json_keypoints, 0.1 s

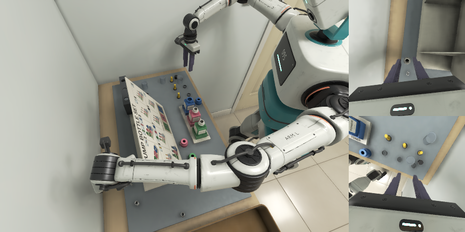R 520 -239 117, 0 1 -100, 71 -71 0, 43. L 626 461 135, 18 -18 -97, -71 -71 0, 42. Base. Camera 400 593 754, 15 -57 -81, -97 -23 -1
{"right": {"points": [519.8, -239.5, 236.9, 497.4, -216.3, 117.1, 542.2, -261.1, 116.8]}, "left": {"points": [605.0, 483.1, 250.8, 604.3, 439.6, 134.7, 648.2, 483.4, 134.6]}, "base": [0.0, 0.0, 0.000]}

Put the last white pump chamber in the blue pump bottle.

{"right": {"points": [519.9, -239.6, 236.8, 497.5, -216.4, 117.0, 542.3, -261.2, 116.6]}, "left": {"points": [605.2, 481.9, 231.8, 604.6, 438.5, 115.7, 648.4, 482.5, 115.6]}}
